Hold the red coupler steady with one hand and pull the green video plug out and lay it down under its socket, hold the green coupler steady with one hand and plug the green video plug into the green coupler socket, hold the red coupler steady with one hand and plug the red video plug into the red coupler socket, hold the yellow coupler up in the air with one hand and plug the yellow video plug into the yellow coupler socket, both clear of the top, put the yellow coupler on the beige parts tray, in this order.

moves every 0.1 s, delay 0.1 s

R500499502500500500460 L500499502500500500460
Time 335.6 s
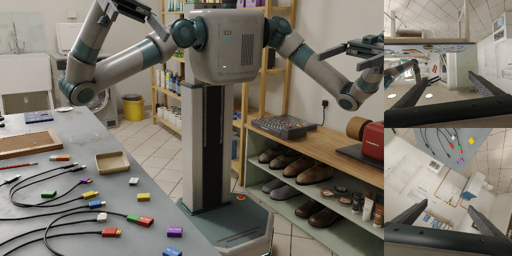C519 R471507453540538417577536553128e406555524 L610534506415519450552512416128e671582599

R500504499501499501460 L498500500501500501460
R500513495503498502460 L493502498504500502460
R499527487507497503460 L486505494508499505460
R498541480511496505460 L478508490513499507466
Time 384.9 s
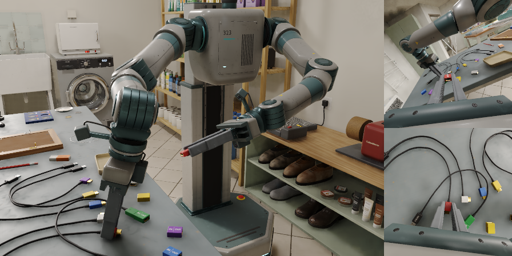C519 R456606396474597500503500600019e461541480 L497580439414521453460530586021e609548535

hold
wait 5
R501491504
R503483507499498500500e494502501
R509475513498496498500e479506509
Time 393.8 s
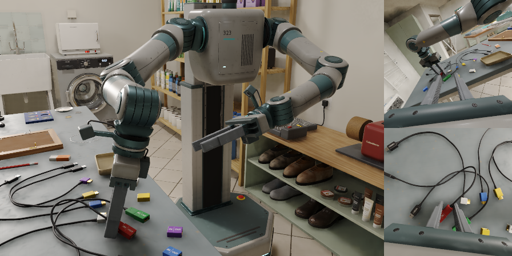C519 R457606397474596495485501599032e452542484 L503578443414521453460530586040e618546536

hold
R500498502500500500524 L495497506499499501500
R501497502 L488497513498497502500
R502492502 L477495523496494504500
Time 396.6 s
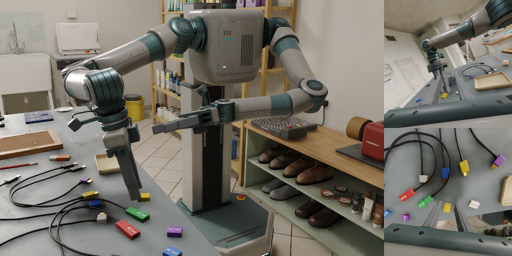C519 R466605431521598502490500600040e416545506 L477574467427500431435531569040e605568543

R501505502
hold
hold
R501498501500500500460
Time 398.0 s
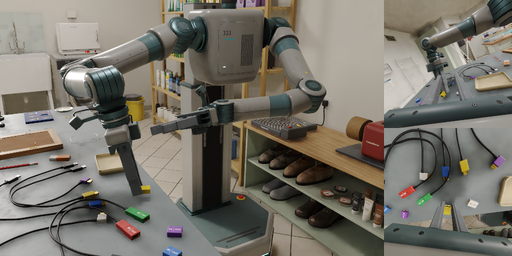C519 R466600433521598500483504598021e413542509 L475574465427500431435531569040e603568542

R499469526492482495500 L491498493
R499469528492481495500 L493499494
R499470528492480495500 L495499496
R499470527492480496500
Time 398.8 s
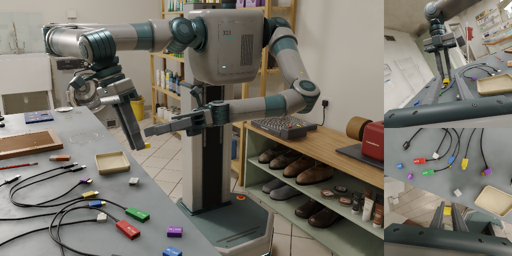C519 R465579452533594493441527576021e395511527 L472574462427500431435531569040e599568542

R508484523496490497500
R510491518
R509495512499498499500
R506498507500499500500
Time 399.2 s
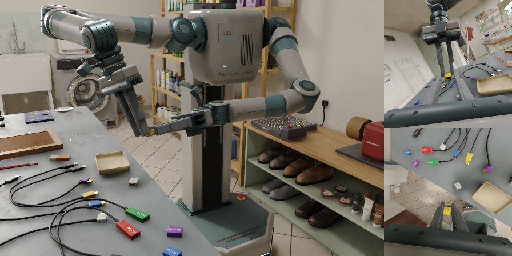C519 R468575458536593492435531569021e394502532 L472574462427500431435531569040e599568542

hold
hold
L500499501500500500460
hold
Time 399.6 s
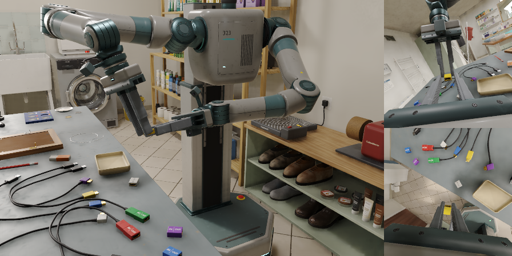C519 R469575459536593493434531569021e394503532 L471574462427500431435531569023e599568542

hold
hold
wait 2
R501499502500500500519
hold
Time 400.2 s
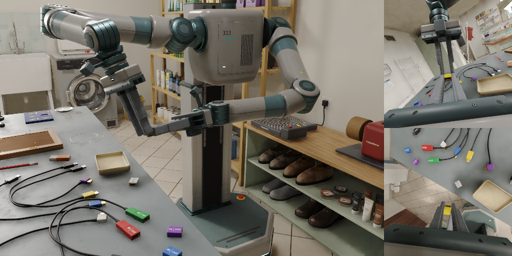C519 R469575459536593493434531569024e394503532 L471574462427500431435531569021e598568542

hold
hold
R497499499
R492499494
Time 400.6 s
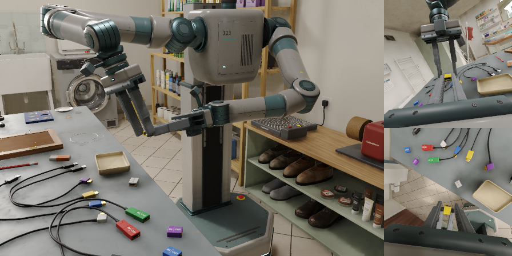C519 R469575459536593493434531569040e394503532 L471574462427500431435531569021e598568542

R484504488499501504493
R475511481499503509500
R468518476498506514500 L501498501495500495500e500491496
R464523474497507518500 L501498501485500486500
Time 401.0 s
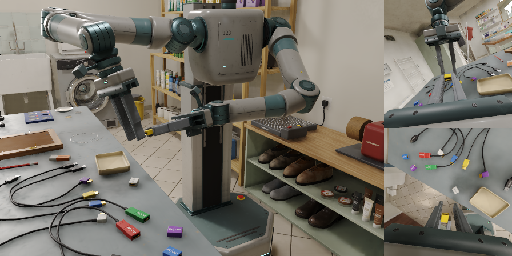C519 R461579452527596491434525571033e395508529 L472574462428500431435533568021e599567542

R462526474497508520500 L500498501474500476500e500470486
R461528474497508522500 L500499502465500467500
R461528474497508522500 L500498502460500462500e493450479
R462527474497508522500 L501498501458500459500e493457484
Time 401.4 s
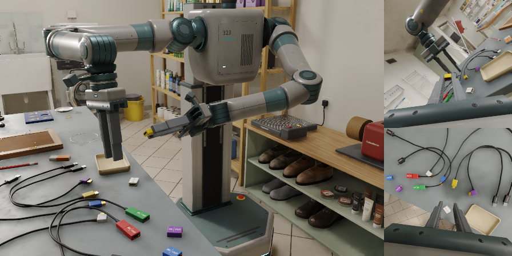C519 R447589443502599487436511576033e398523522 L471574462427500431456577546021e599554536

R466523477497507520500 L501498501457500459500e493472490
R474518483497506516500 L501499501458500459500e496488496
R483511490498504511500 L501499502457500459500e497499499
R491504495 L501498501457500459500e498500500
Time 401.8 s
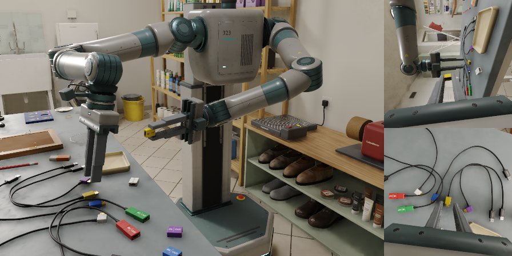C519 R436597435481597485441501581033e403534517 L472574462427500431505600495021e598547533

L500498502457500459500e497501500
L500498501457500459500e496502500
L500499502457500459500e497500500
R501498501 L501499501457500459500e499502501
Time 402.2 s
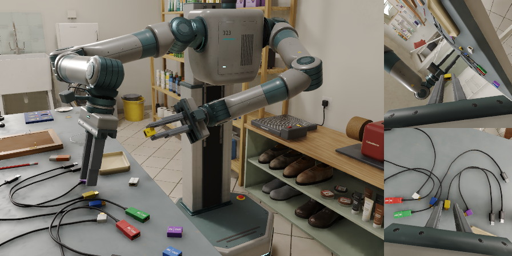C519 R435597435479597485442500581033e404535517 L471574462428501431551568447021e597546533

L501499501457500459500e498503501
L501499501457500459500e497502500
L500498502459500462500e499502501
L500498502464501467500e498501500
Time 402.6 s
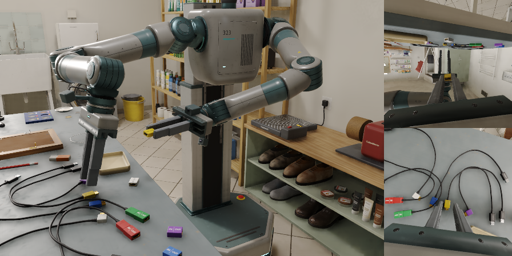C519 R435597435479597485442500581033e404535517 L472574462428500431569493428021e597546533

L500499502474501476500e499498500
L501499501486500487500
hold
hold
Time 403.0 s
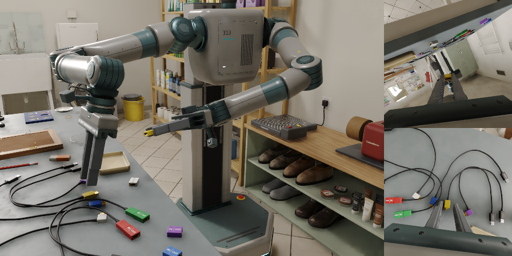C519 R435597435479597485442500581033e404535517 L472574462428500431566469431021e597546533

hold
R500505501 L500498502500500500500
R499512500
R498518500
R498518500
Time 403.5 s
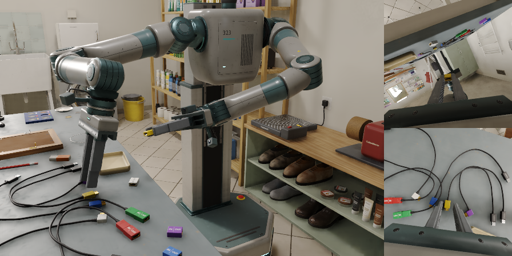C519 R435600434479597485442500581033e404536517 L472574462428500431566469431021e597545533

R499515500
R499510500
R500505501
hold
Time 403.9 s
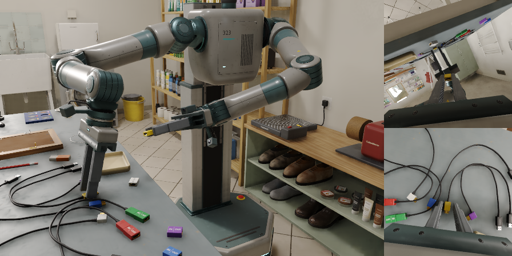C519 R435606434479597485442500581033e405537517 L471574462428500431566469431021e597545533

hold
R500499501500500500467
hold
hold
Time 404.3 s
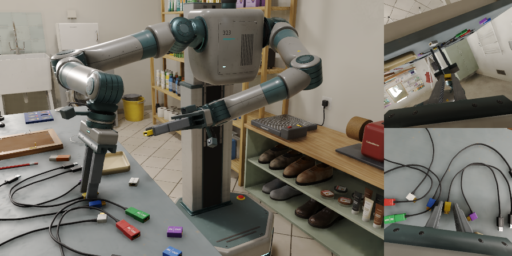C519 R435606434479597485442500581019e405537517 L472574462428500431566469431021e597545533

hold
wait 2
R502492501
R505484500499500500500
R516473498497499498500
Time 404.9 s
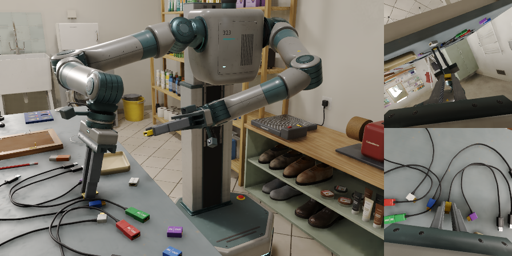C519 R435605434479597485442500581019e405537517 L471574462428500431566469431021e597545533

R528464496496497497500
R539459496494496495500
R545457498493496494500
R544458508491495492500
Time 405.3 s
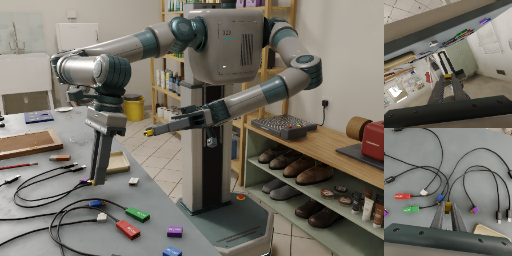C519 R445593432484596479439507579019e406537514 L472574462428500431566469431021e597545533

R539460519491495492500
R528466531491495491500
R519472539492495492500
R513479542493495493500
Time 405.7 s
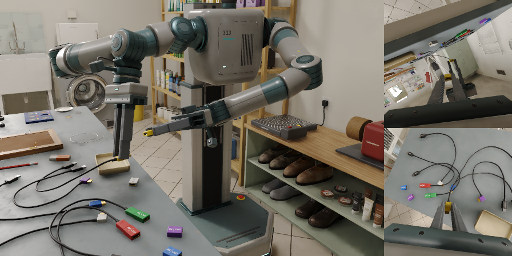C519 R458579439494594467436522574019e399524521 L471574462428500431566469431021e597545533

R512484541495495494500
R511491533497497495500
R508496522
R505499511
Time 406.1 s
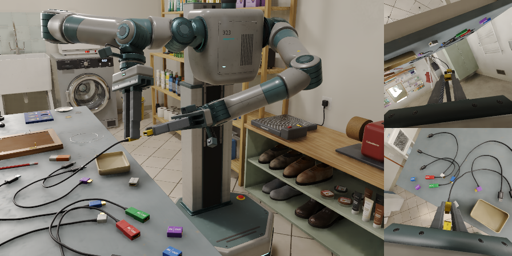C519 R462574452502592460434531569019e394502531 L472574462428500431566469431021e597545533

hold
L500499501
hold
hold
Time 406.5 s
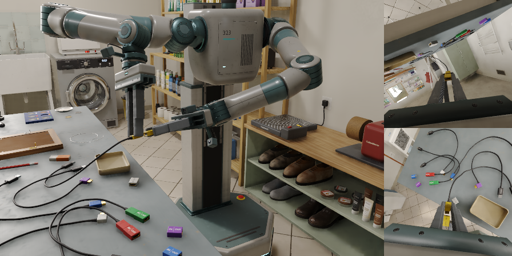C519 R463575453503592461434531569019e394502531 L471574462428500431566469431021e597545533

R501499502
R502499503
R503500504501500501500
R504500504
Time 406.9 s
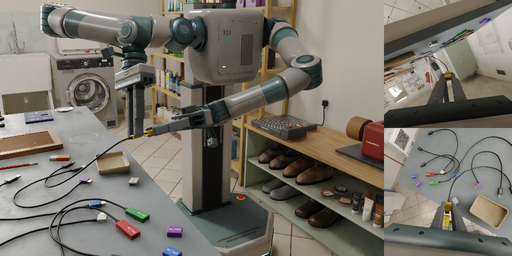C519 R463575454502592461434531569019e394502531 L472574462428500431566469431021e597545533

R504499504
R503499505 L499498501e497505501
R504499505500500499500 L498498500e498509503
R505499506501500499500 Le498512503
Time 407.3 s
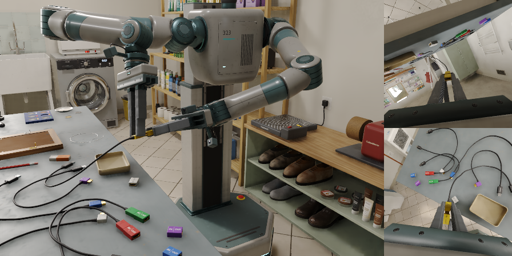C519 R464575455502592461434530569019e394504530 L471574462428500431566469431021e597546533

R506499507 L498498498
R508499508502499498500 L497499497e495510503
R508499508 L496498496
R510499510 L495498496
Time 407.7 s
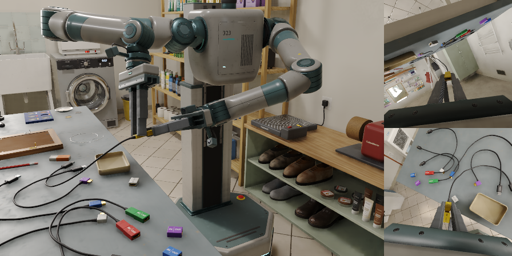C519 R465575456502592461435530569019e394505530 L471574461427500431565469431021e597550534

R509499510
hold
hold
R506499506 L497498498
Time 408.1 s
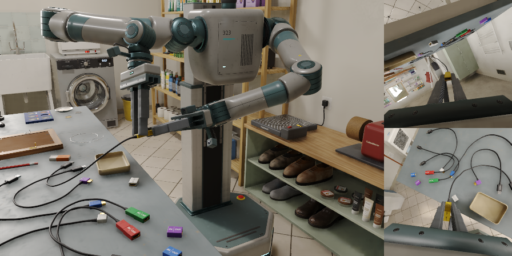C519 R466575456501592461435530570019e395505529 L471574462427500431566469431021e598550534

R504499504501499499500 L499498500
R501498502 L500498501
R500498501500500500500 L501498502
R499498500 L501498502
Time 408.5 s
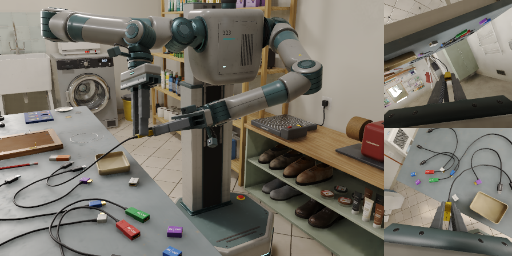C519 R466575456502592462435530570019e395505529 L472574462428500431566469431021e598549534

hold
hold
hold
R500498501 L501498502500500500519
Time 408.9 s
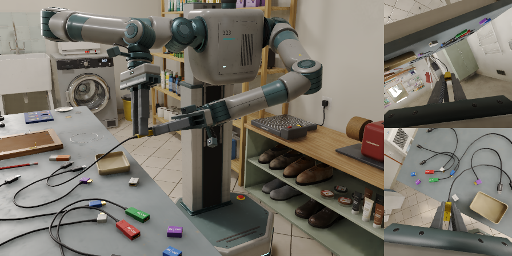C519 R466575456502592462435530570019e395505529 L472574462428500431566469431021e598549534

hold
R501499502
L500499501
R500499501 L501499502
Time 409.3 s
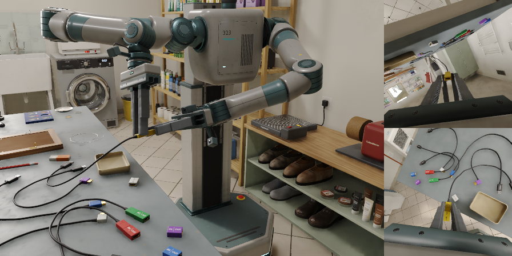C519 R466575456501592462435530570019e395505529 L472574462428500431566469431040e598549534

R496499499500499501500 L507499508
R491500498500497501500 L515499515
R486505502500493503500 L526498526
R482509508500488505500 L534498533
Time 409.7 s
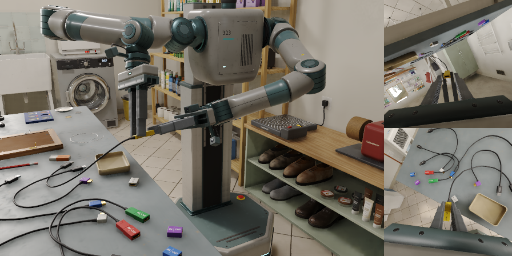C519 R463576456502592462432529567019e394501531 L476574466428500431566469431040e604549534

R480513516500484507500 L532498532
R479515521500482508500 L525498524
R479516523500481508500 L513499514
R479517523501481508500
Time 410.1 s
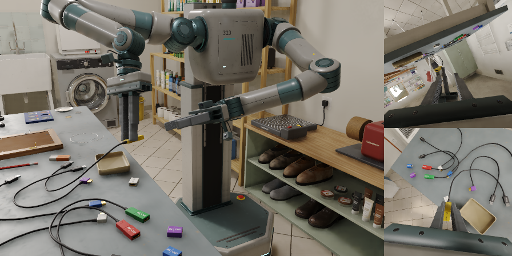C519 R456582462501592462416522550019e394488538 L486574475428500431566469431040e615549536

R479517523501480509500 L501499502
R480517524501480509500
R480516524501480509500
R480516524501481509500
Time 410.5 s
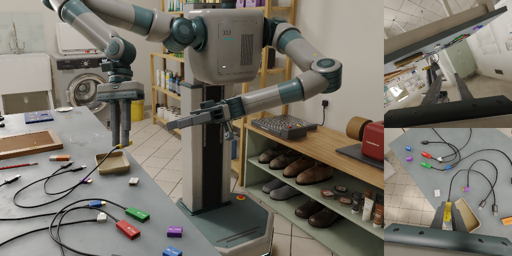C519 R448588470501593463405512528019e394480543 L486574475428500431566469431040e615549536

R480516524501481508500
R481516523501482508500
R485513519501485507500
R490509514500489505500
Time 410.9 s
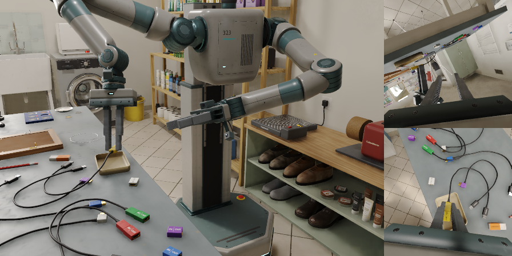C519 R441594478500593464400502505019e395475546 L486574476428500431566469431040e615549536

R495504508500494503500
R498501504
hold
hold
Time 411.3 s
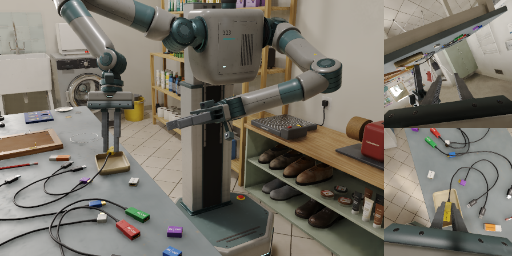C519 R440596479499593464400499500019e395474547 L486574475428500431566469431040e615549536

R501504501500499500500
R501510501500497500500
R501515501
R501516501
R501514501
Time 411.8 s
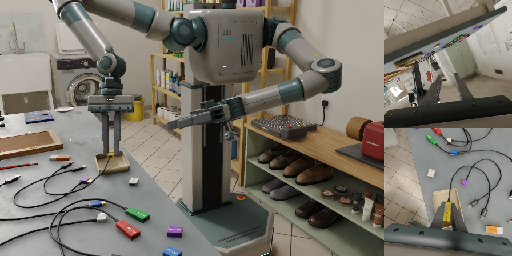C519 R440600479500593464400499497019e395478545 L486574476428500431566469431040e615549536

R500510502500500500512
R500505502
hold
hold
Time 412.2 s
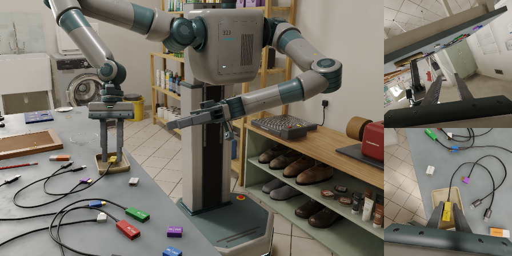C519 R440604479501593465400499497031e394481544 L486574476428500431566469431040e615549536

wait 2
R501493501
R501485502
R500470503
R500458505
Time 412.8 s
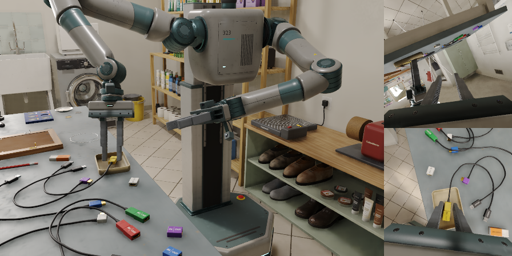C519 R440601479500593464400499497031e395476545 L486574475428500431566469431040e615549536

R500448507
R501446508
R501455507
R501468505
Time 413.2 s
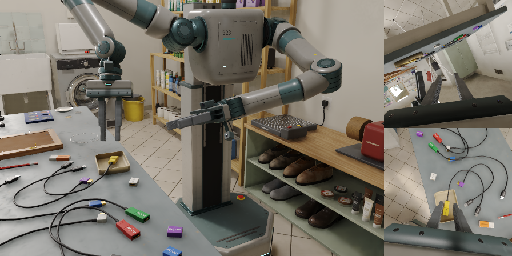C519 R440583481500593464400499497031e402458554 L486574476428500431566469431040e615549536

R500483503
hold
R500498501
hold
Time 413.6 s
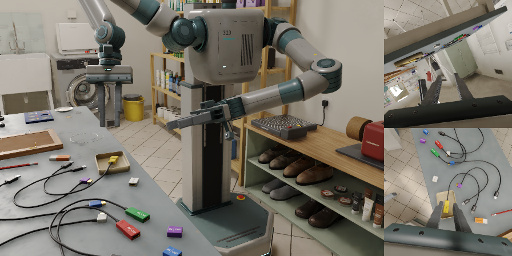C519 R440577482500593464400499497031e404454556 L486574475428500431566469431040e615549536

hold
hold
hold
hold
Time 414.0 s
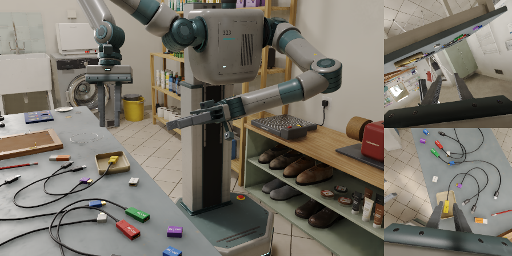C519 R440577482501593464400499497031e404454556 L486574476428500431566469431040e615549536

hold
hold
hold
hold
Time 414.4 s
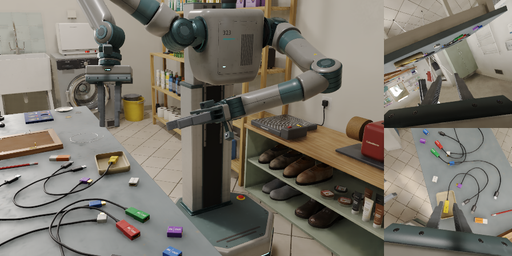C519 R440577482501593464400499497031e404454556 L486574476428500431566469431040e615549536

done
